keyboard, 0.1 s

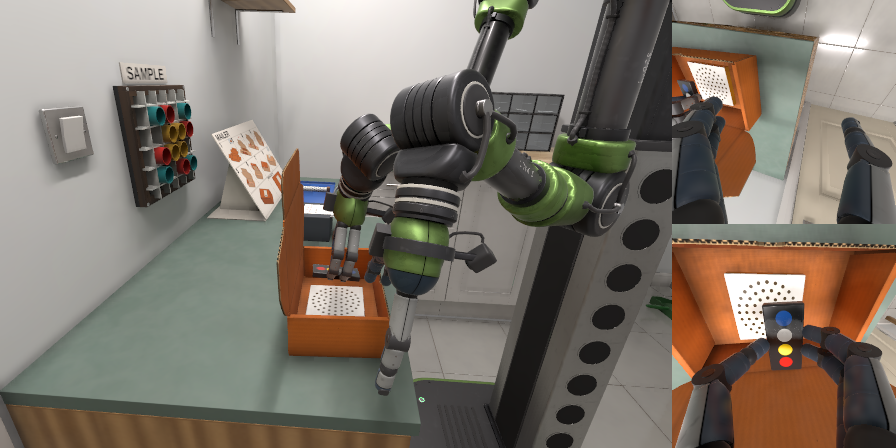R 11 316 570, -18 98 -13, 10 -11 -99, 35, tips 0 -25 145, 12 28 146, -12 26 147. L 63 260 343, -16 95 26, -5 25 -97, 126, tips 0 75 145, 12 -74 146, -12 -74 147. Base. Camera 1240, 1 38 93, 100 -3 0

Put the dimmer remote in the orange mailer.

R> f12 s1 i1 e1 l1 x15 L> x1
